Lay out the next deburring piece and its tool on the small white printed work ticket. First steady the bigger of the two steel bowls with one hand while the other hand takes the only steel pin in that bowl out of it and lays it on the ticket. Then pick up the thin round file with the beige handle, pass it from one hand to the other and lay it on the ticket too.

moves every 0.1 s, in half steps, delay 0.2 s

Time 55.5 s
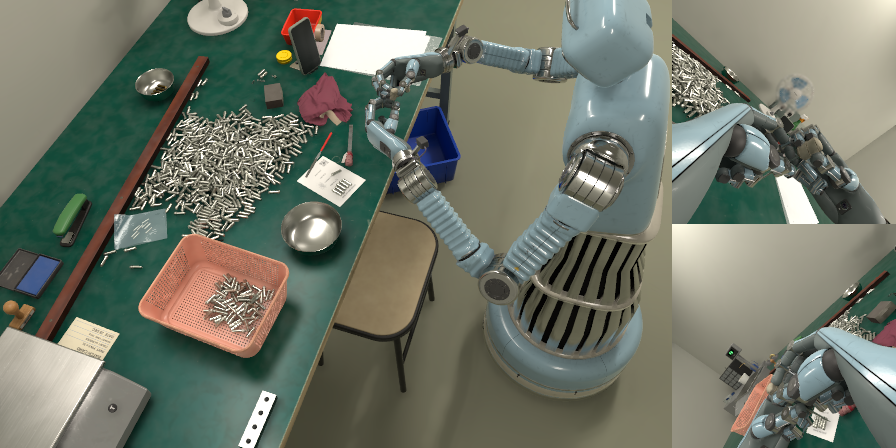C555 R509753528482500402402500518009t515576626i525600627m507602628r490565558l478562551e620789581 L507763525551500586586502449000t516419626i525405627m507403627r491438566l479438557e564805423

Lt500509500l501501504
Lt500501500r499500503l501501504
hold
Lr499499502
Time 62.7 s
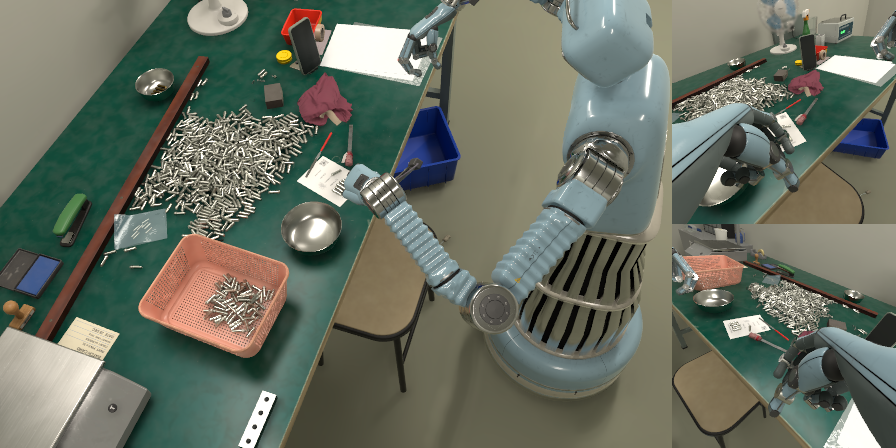C555 R535769564529590467404525486035t516563627i525615628m507614628r490563571l479561563e625748602 L497773462542591507563477426034t516436627i526385627m507386627r491437572l480439562e545758382

R541530513540486492500 L510518435460514520500
R533528509532488493500 L509516447469510515500
R527522506523492494500 L508512461480508509500
R515512505512496498500 L503506478489504504500
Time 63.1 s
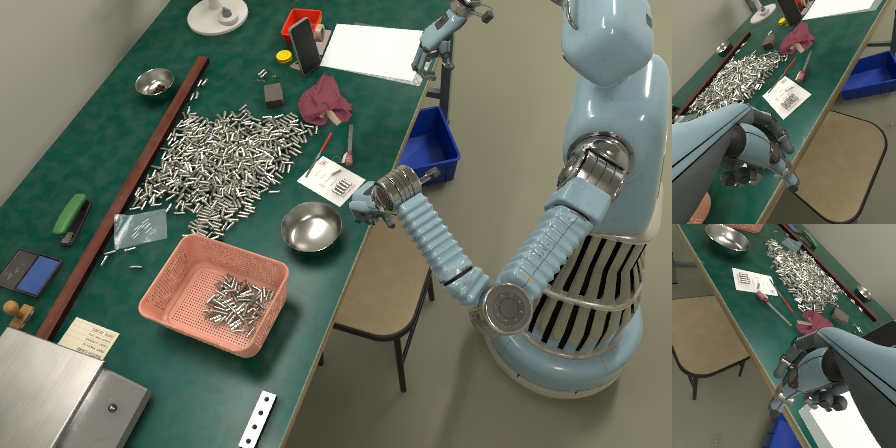C555 R544776569536593501408536485035t516563627i525615628m507614628r490563571l479561563e628742603 L498777446526593476560465428034t516436627i526385627m507386627r491437572l480439562e550749375

L501500492
hold
hold
R514516504t500494501i500506500m500506500 L503498492
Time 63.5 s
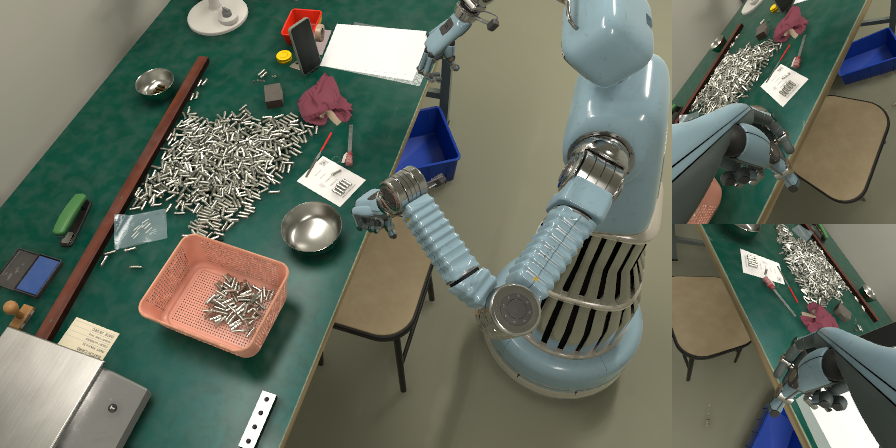C555 R546778570537593507408537485035t516563627i525615628m507614628r490563571l479561563e629741603 L499778443524593471559462429034t516436627i526385627m507386627r491437572l480439562e551748374

R527538510t500488501i500512500m500513500 L506498485502500500500
R536560516500506500500i500511500 L510496475
R538576518500512502500t500493500 L511494469504500503500
R536588516500518502500 L514494466
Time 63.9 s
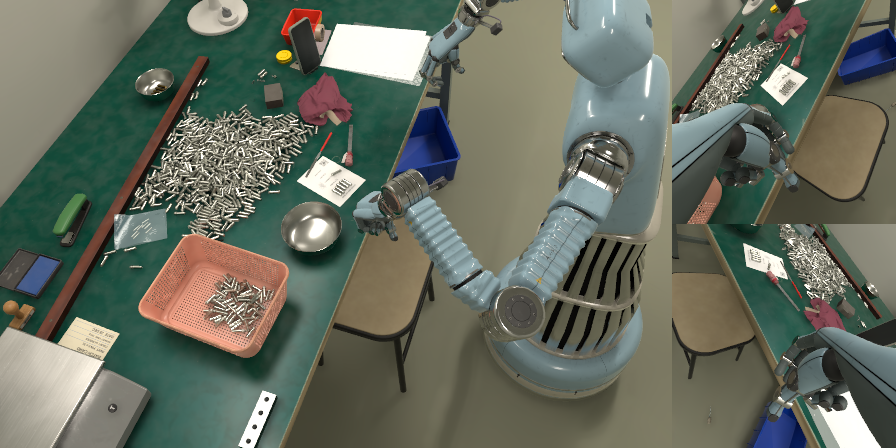C555 R549784571537593506408537486051t516555628i526623628m507623628r490563571l479561563e633741603 L499778441523593472559463428034t516436627i526385627m507386627r491437572l480439562e552748373

R534596514502522502500 L514494464502500502500
R528602513502524502500 L512496463504500503500
R523602508501524504500 L514496464504500503500
R521602507501526504500 L513496468
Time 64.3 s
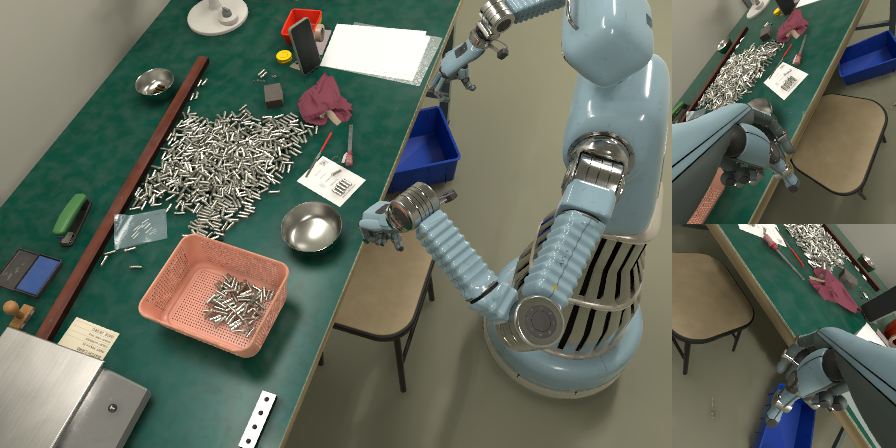C555 R558807575536593500407536502059t516552628i526627628m507627628r490563571l479561563e647747601 L502776432521594475560467427034t516436627i526385627m507386627r491437572l480439562e562750367

R519602507501528504500 L510496473500500500500
R515604506503528505500 L507496479500500500500
R514604504503528505500 L505496483
R514604502501528504500 L504498490500500500500
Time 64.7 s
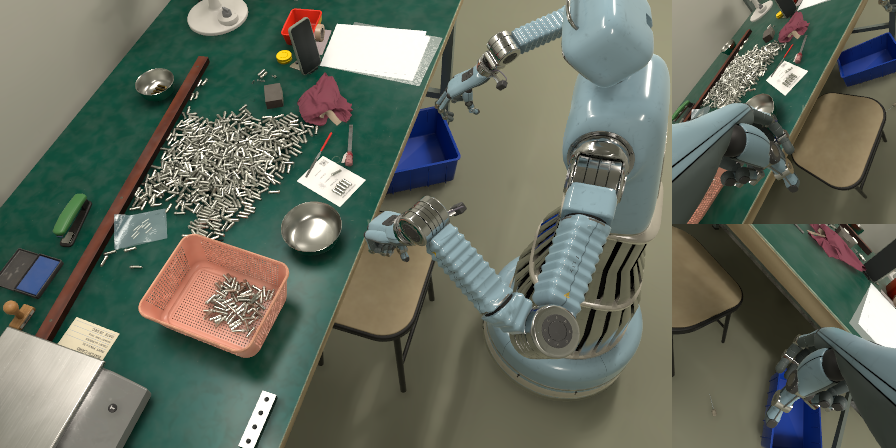C555 R562830576532594494408533521059t516552628i526627628m507627628r490563572l479561563e653763595 L505775426520595476561469427034t516436627i526385627m507386627r491437572l480439562e567753365

R512606502501530504500
R510606500504530503500
R511606498504528503500
R511604498501526504500
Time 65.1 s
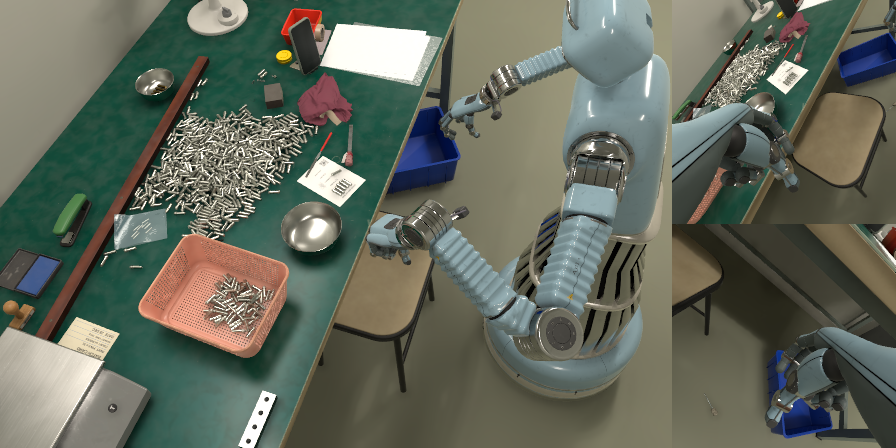C555 R564851577528595488413531539059t516552628i526627628m507627628r490563572l479561563e656777587 L505775425520595476561469427034t516436627i526385627m507386627r491437572l480439562e568754365

R509606497501526504500
R507606497503526505500
R507606495503524505500
R507604493502520502500
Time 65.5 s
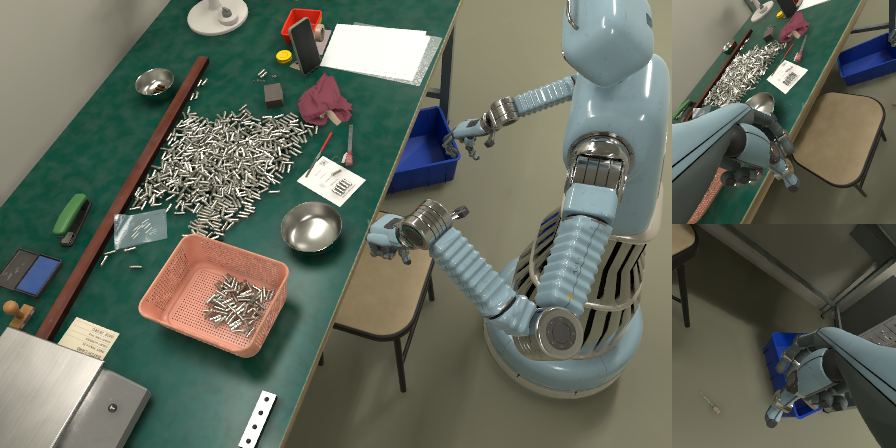C555 R566874576523596484422528556059t516552628i526627628m507627628r490563572l479561563e657793573 L505775425520595476561469427034t516436627i526385627m507386627r491437572l480439562e568754365

R505602493502518502500e467542442
R503594492e463532454
R501582492e463526464
R501562492e468520473
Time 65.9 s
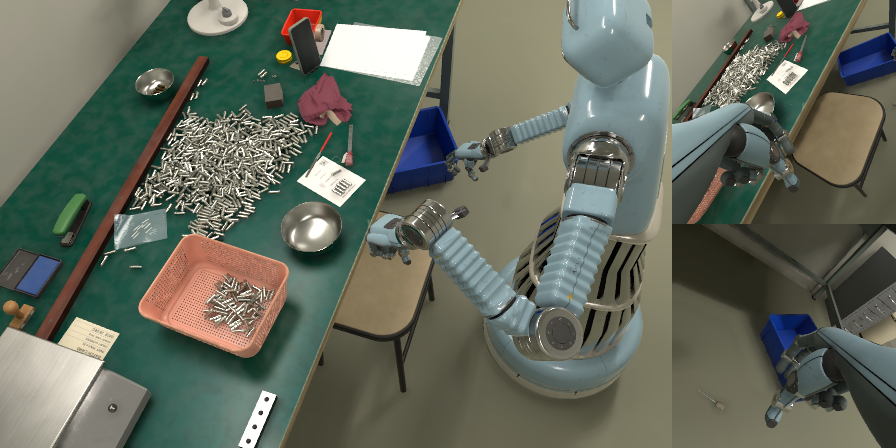C555 R568900575519596482431526567059t516552628i526627628m507627628r490563572l479561563e651805556 L505775425520595476561469427034t516436627i526385627m507386627r491437572l480439562e568754365

R501544494e475512480
R498522498
hold
R500500500
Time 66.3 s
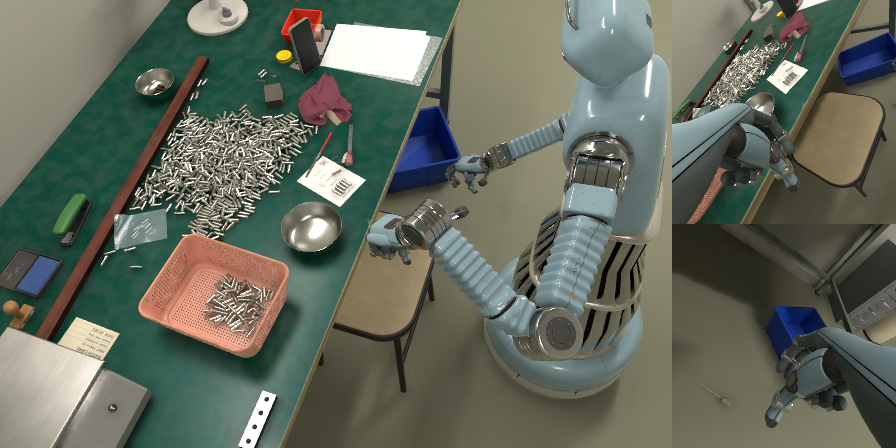C555 R569910573519597482431526567059t516552628i526627628m507627628r490563572l479561563e645808551 L505775425520595476561469427034t516436627i526385627m507386627r491437572l480439562e568754365

hold
L500500500
R500506500e501508494 L500506500e498512502
R502516500e502520486 L500516500e498520502
R504526501e503530482 L500526502e498526500
R502534498e503538482 L500534502e498534500
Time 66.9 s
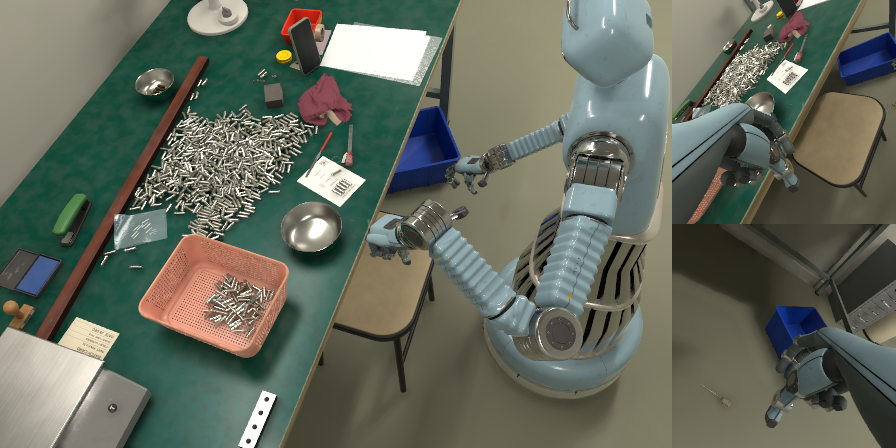C555 R569911573519597482431526567059t516552628i526627628m507627628r490563572l479561563e645810550 L505777425520595476561469427034t516436627i526385627m507386627r491437572l480439562e567756365

R502542498500502498500e499544482 L500544500e498542502
R500550500e493548481 L500550500e500548502
R500550500500500500500e493546483 L500550500e498548502
R500544498e498542488 L500544500500500498500e496544501
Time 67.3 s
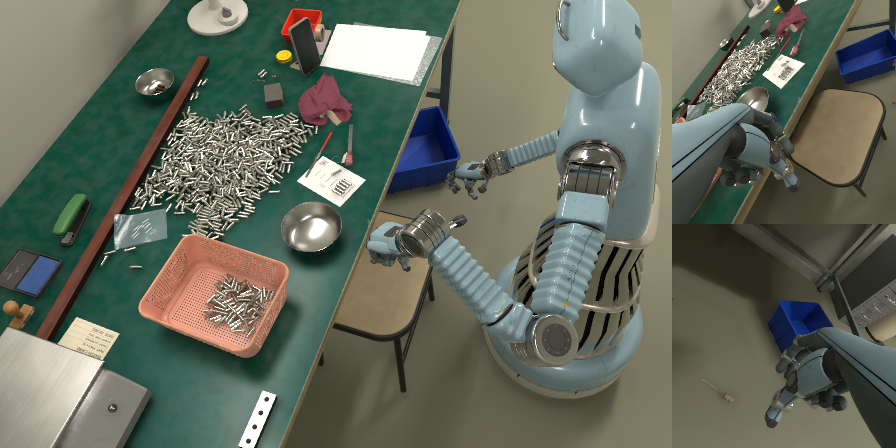C555 R570920573520596482432527568059t516552628i526627628m507627628r490563572l479561563e645820546 L505786425520595476561469427034t516436627i526385627m507386627r491437572l480439562e567765366

R502538500e502540490 L500540500e496542501
R502536500e503540492 L500536500e496542501
R500538500e501540492 L500536500e495544503
R500540500e497542491 L500540500e495544503
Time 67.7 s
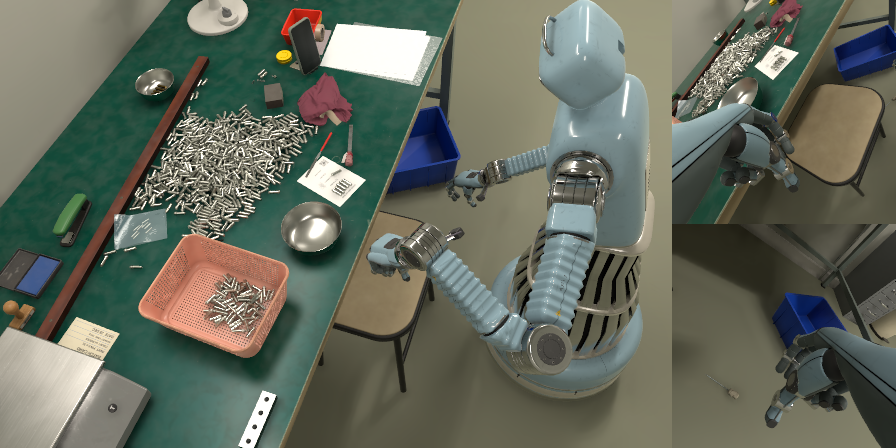C555 R570930573520596482432527568059t516552628i526627628m507627628r490563572l479561563e645829544 L505796425521595476560468427034t516436627i526385627m507386627r491437572l480439562e567775366

R500538500e499540492 L500540500e496544501
R500540500e499540492 L502540500e496544501
R500538500e499540492 L502538500e495544503
R500538498e497540491 L500538500e495544503
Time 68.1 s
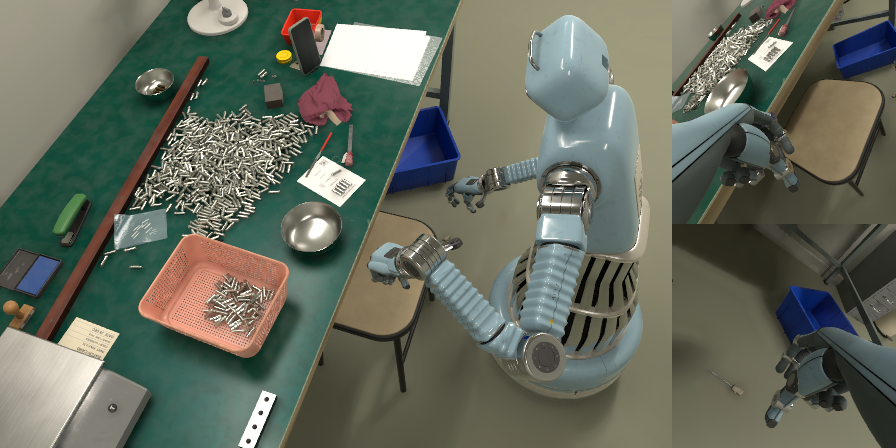C555 R570939573520596482431527568059t516552628i526627628m507627628r490563572l479561563e644838542 L505805425521595476560469427034t516436627i526385627m507386627r491437572l480439562e566786366

R500538500e499538494 L500538500e495542503
R500538500e497540493 L500538500e495542503
R500538500e497540491 L500538500e495542503
R500538500e497540491 L502538500e495542503
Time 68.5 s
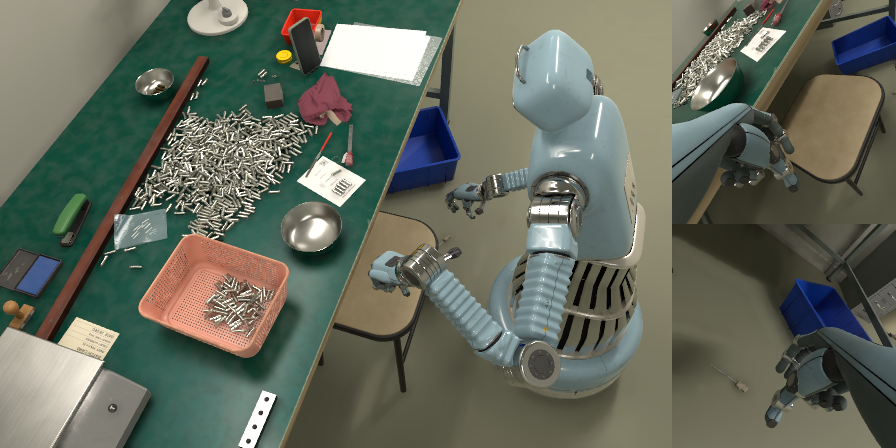C555 R570948573520596482431527568059t516552628i526627628m507627628r490563572l479561563e644847541 L505813425521595476560468427034t516436627i526385627m507386627r491437572l480439562e566796367

R498540500e495540491 L502540500e497544504
R500538502e495540491 L500538500e497544504
R500538500e496538489 L500538500e497542504
R498536500e496538489 L502536500e497542504
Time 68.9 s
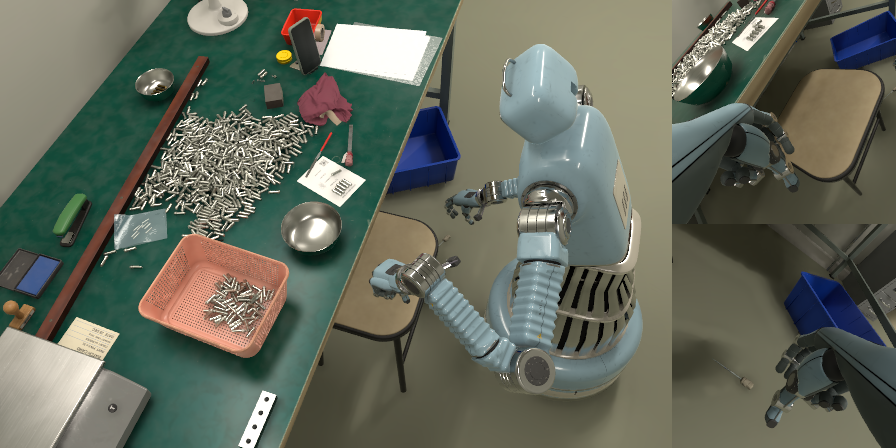C555 R570956573520596482431527568059t516552628i526627628m507627628r490563572l479561563e643854539 L505821425521595476560469427034t516436627i526385627m507386627r491437572l480439562e566803368

R498534502e496538489 L502534498e497542504
R498530502e498536489 L500530500e498538502
R496522501500500502500e502532490 L500522500500500502500e496530501
R496512501e500520488 L502512500e498518500
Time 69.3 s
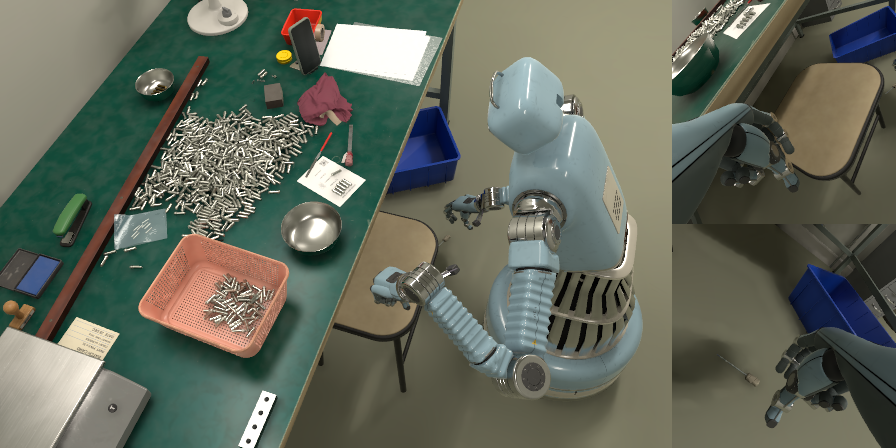C555 R570964573520596482431527568059t516552628i526627628m507627628r490563572l479561563e642862537 L505829425521595476560469427034t516436627i526385627m507386627r491437572l480439562e565813368

R498502502502500502500 L502502498
hold
hold
hold
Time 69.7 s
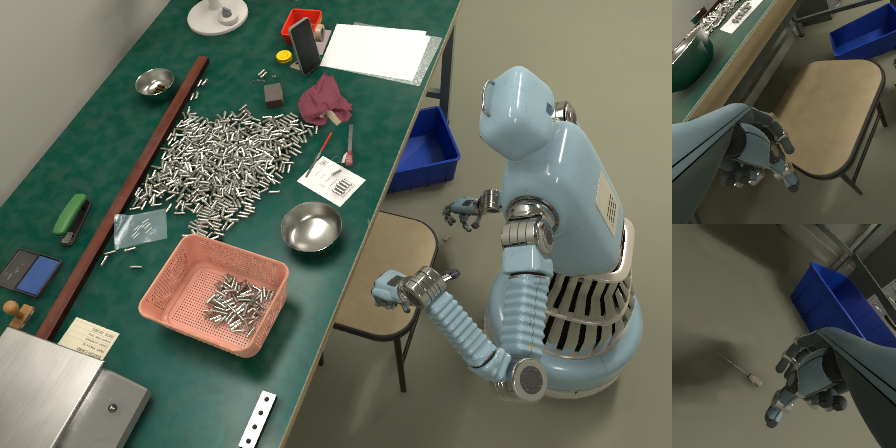C555 R568967574518597482431526568059t516552628i526627628m507627628r490563572l479561563e642867535 L505832425520595476561469427034t516436627i526385627m507386627r491437572l480439562e565817368

R500502500
R498504500t500508500i500492500m500492500
R491510503t500501500i500499500m500499500
R483518505500498500500t500508500i500496500m499495499r500500498l501500498
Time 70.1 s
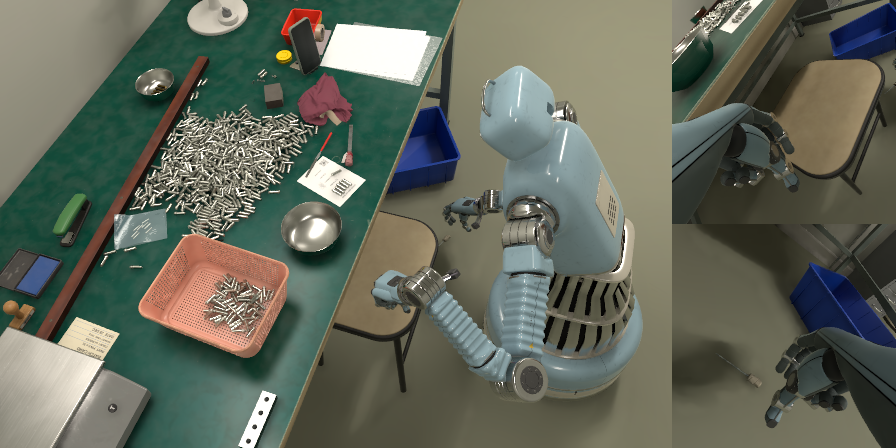C555 R568967574518597482431526568056t516553628i526625628m507626628r490563572l479561563e642867535 L505832425520595476561469427034t516436627i526385627m507386627r491437572l480439562e565817368

R476526508502498502500t500504500i500495500m500495500r501500500l501500500
R474532510504498503500i500495500m500495500r500500501
R472538510504498503500t500503499i500495500m500495500r500500501
R474540510502498502500t500503499i500496500m500496500
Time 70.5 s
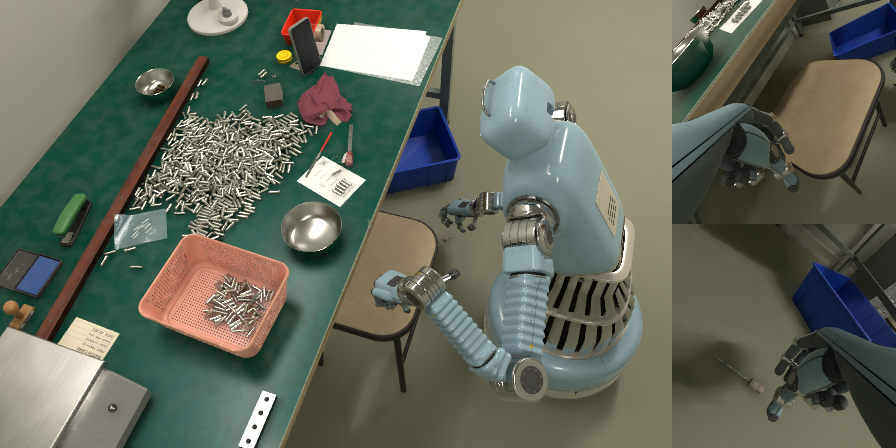C555 R564973575518597484430524567043t516559628i526619628m507619627r491563571l480561562e634870536 L505832425520595476561469427034t516436627i526385627m507386627r491437572l480439562e565817368

R479536507502498502500t500503499
R485532506504498503500t500508499i500494499m500494499r500500498l501500498
R491526503t500501500i500499500m500499500r500500499l501500500
R496518499500498500500t500499500i500501500m500501500r499500500
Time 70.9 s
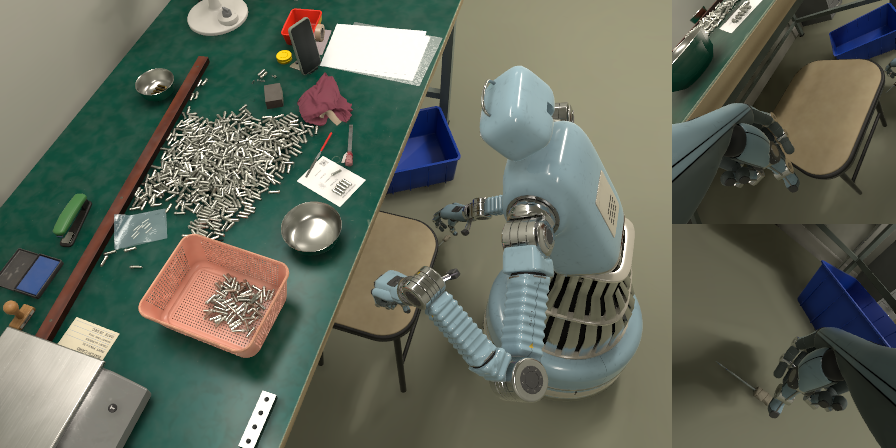C555 R559981577516598486428521566034t516564627i526614627m507614627r491563571l480561562e622872536 L505832425520595476561469427034t516436627i526385627m507386627r491437572l480439562e565817368

R498510498r500500501
hold
hold
R502506502502502500500
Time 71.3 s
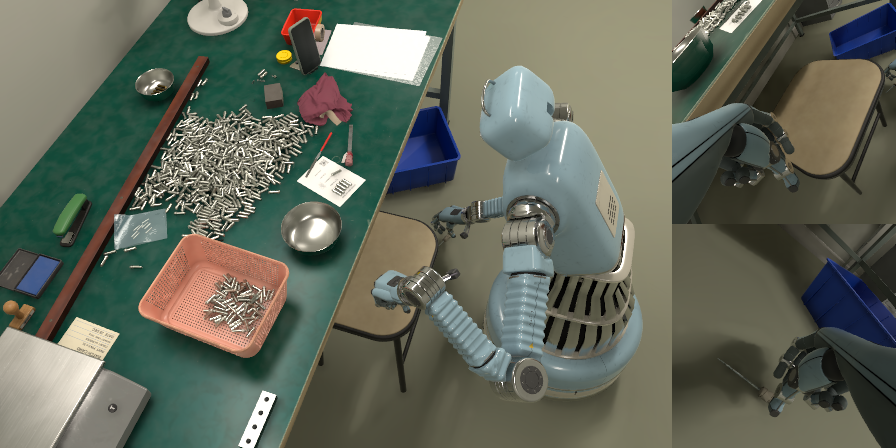C555 R558984577516598486428521566035t516564627i526615627m507615627r491563571l480561563e619873536 L505832425520595476561469427034t516436627i526385627m507386627r491437572l480439562e565817368

R502514502
R502518502500504500500
R500520500
R500518500500502500500
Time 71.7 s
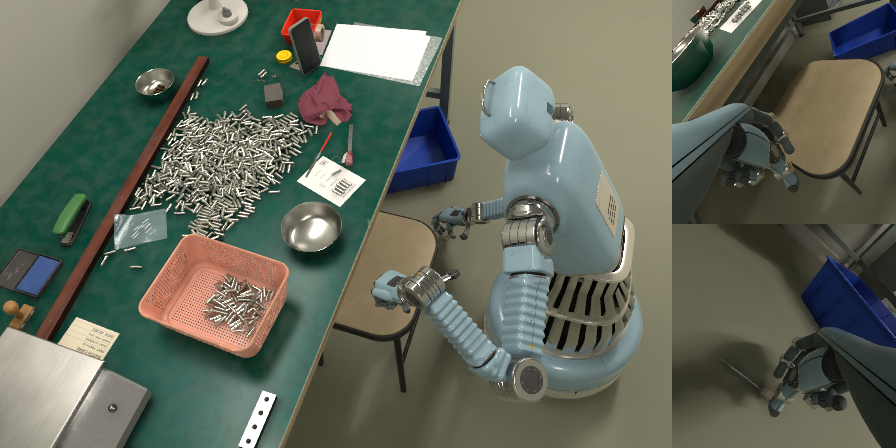C555 R558987578515598486429521567035t516563627i526615627m507615627r491563572l480561563e614873535 L505832425520595476561469427034t516436627i526385627m507386627r491437572l480439562e565817368

R500514498500502500500
R500510498500502500500
R500508500
R500504500500502500500
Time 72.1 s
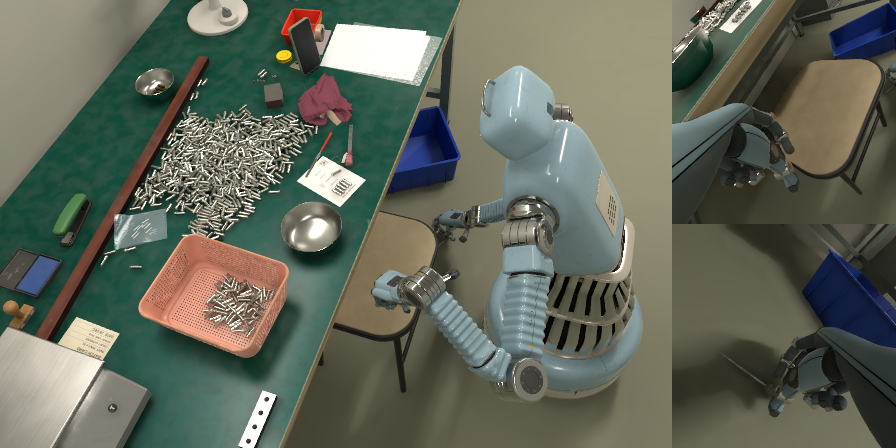C555 R558990577515598485430521568035t516563627i526615627m507615627r491563572l480561563e607873535 L505832425520595476561469427034t516436627i526385627m507386627r491437572l480439562e565817368

hold
hold
hold
hold
R500502500
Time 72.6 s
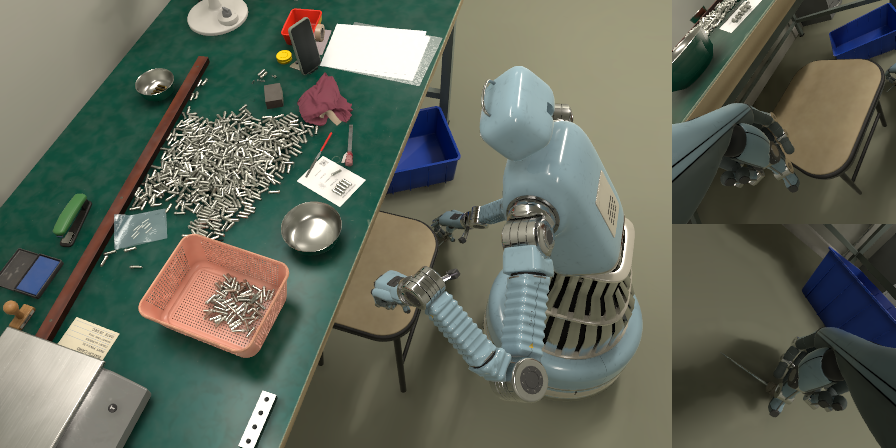C555 R558991577515598485430521569035t516563627i526615627m507615627r491563572l480561563e605873535 L505832425520595476561469427034t516436627i526385627m507386627r491437572l480439562e565817368

R500504500
R500504500
R502504500498500498500
R502504500
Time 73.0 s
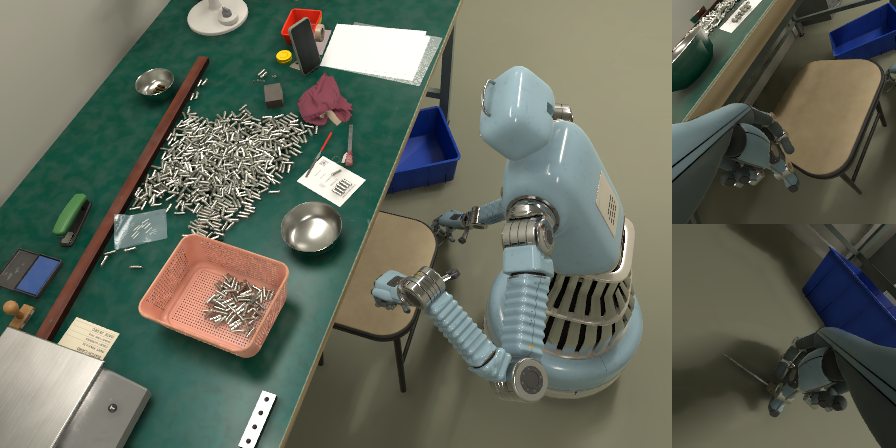C555 R558991577515598485430521569035t516563627i526615627m507615627r491563572l480561563e603873536 L505832425520595476561469427034t516436627i526385627m507386627r491437572l480439562e565817368

R500504500
R500502500
hold
hold
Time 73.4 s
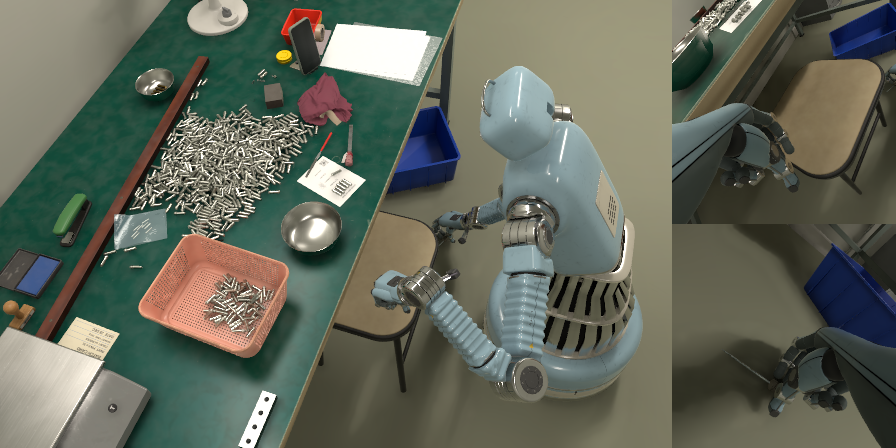C555 R558992577515598485430522569035t516563627i526615627m507615627r491563572l480561563e602873537 L505832425520595476561469427034t516436627i526385627m507386627r491437572l480439562e565817368

hold
R502500500t500505499i500495500m500495500
R504502499
R507502495t500505501i500495500m500495500
R509502493t500503501i500499500m500499500
R514502488t500504500i500498500m500498500r499500497l500500498
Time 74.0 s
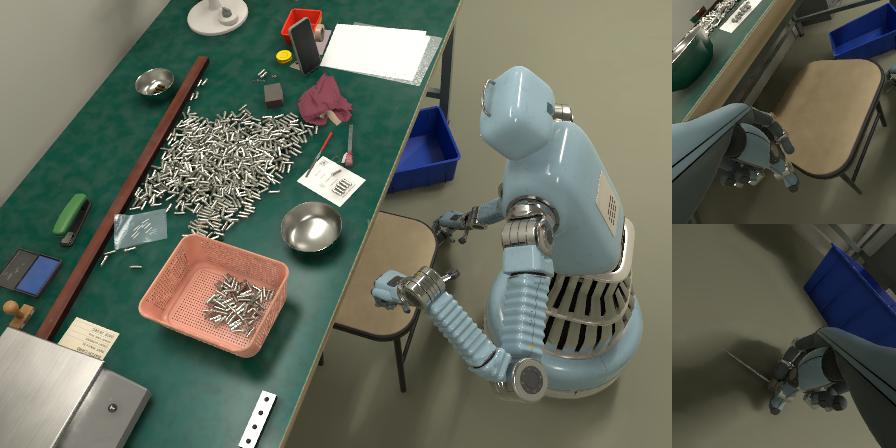C555 R559992577516598485430522568026t516568626i526611627m507611627r491563572l480561563e602873537 L505832425520595476561469427034t516436627i526385627m507386627r491437572l480439562e565817368

R517502484t500504499i500497499m500497499l500500497
R519502483502500502500r500500496l501500496
R519502483t500498502i500499500m500499500r500500502l501500502
R519502481502500500500m500501501l501500502
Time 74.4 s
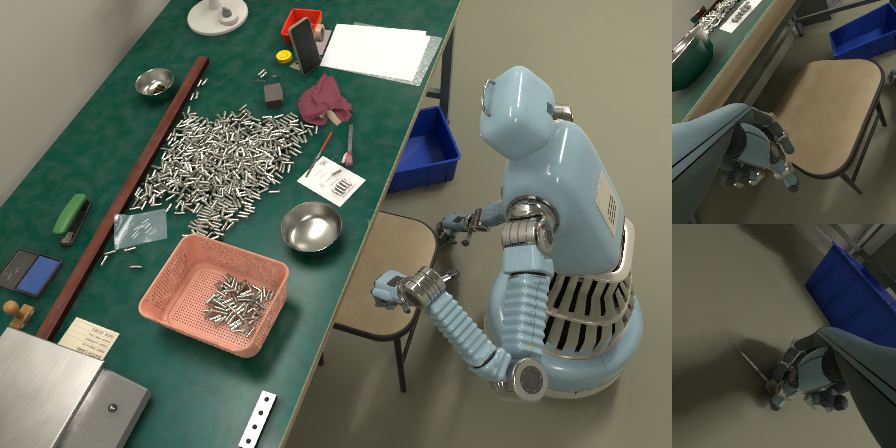C555 R562993574515598485430522569019t516572626i526608627m507608627r490563569l479561560e604873534 L505832425520595476561469427034t516436627i526385627m507386627r491437572l480439562e565817368

R520500479502500502500i500501501m500501501
R519500481504500503500l501500501
R517502482
R515502484502500502500
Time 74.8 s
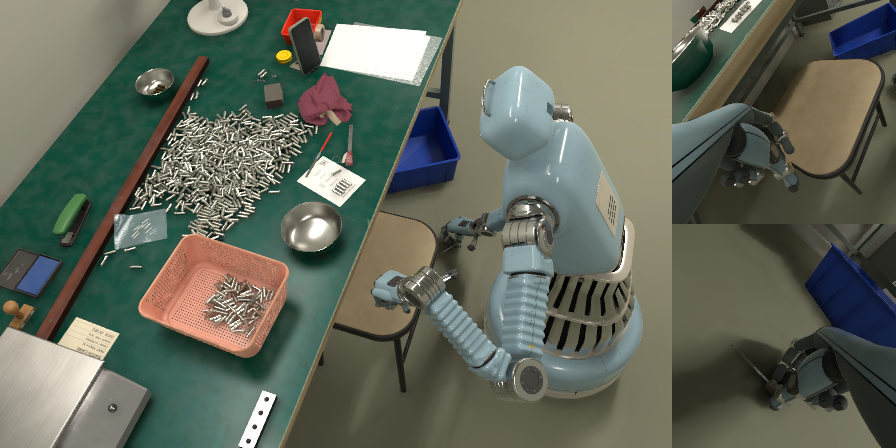C555 R567993570514598487430519569021t516570629i526608627m507608627r491563571l479561562e607873529 L505832425520595476561469427034t516436627i526385627m507386627r491437572l480439562e565817368

R512500488
R508500491e512500498
R505500497e510500502
Re504500503
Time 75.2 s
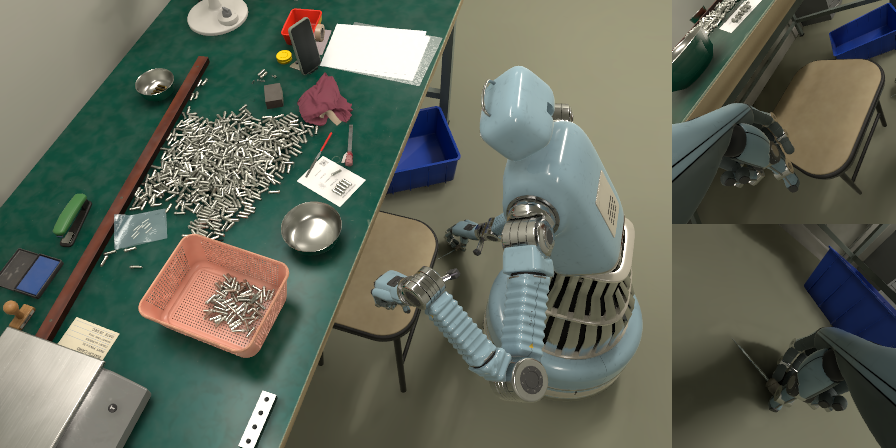C555 R569993567512598488430517569022t516570629i526609628m507608627r491563572l479560563e608873528 L505832425520595476561469427034t516436627i526385627m507386627r491437572l480439562e565817368

R500500500
hold
hold
hold
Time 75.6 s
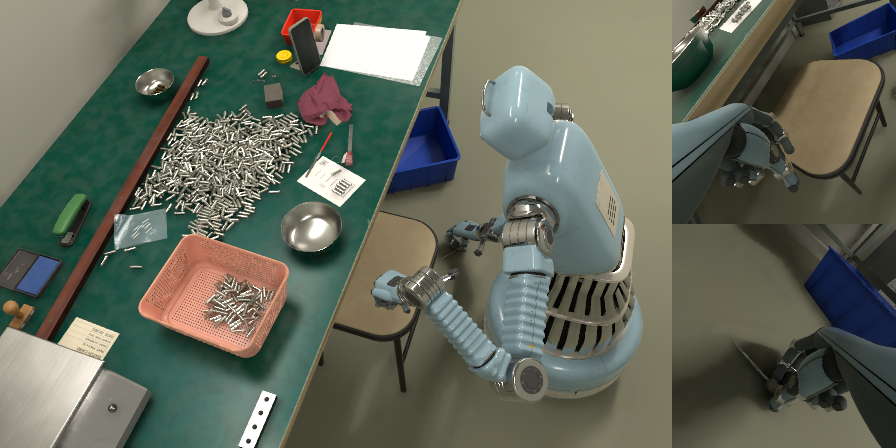C555 R570993567513598488430518569022t516570629i526609628m507608627r491563572l479560563e609873528 L505832425520595476561469427034t516436627i526385627m507386627r491437572l480439562e565817368

R500500500500508500500
R500502500500516500500
R500502498500518500500
R500502498502516500500
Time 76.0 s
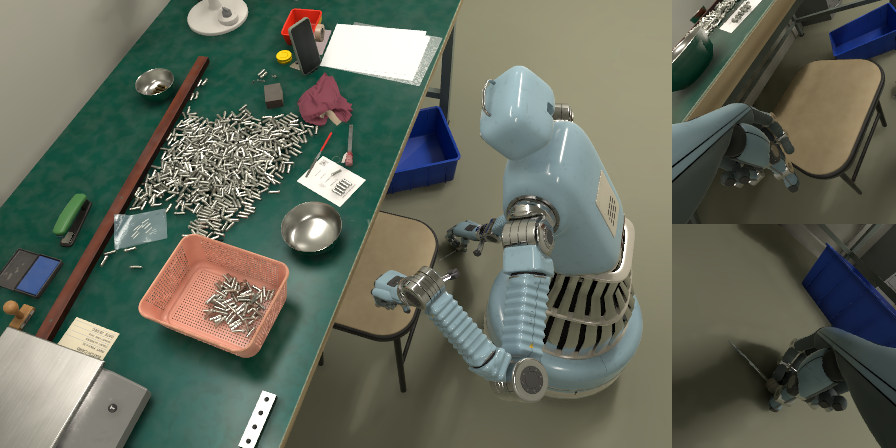C555 R570994567512598487434518573022t516570629i526609628m507608627r491563572l479560563e607873527 L505832425520595476561469427034t516436627i526385627m507386627r491437572l480439562e565817368

R500502498500510500500
hold
hold
Rt500504498i500495500m500495500
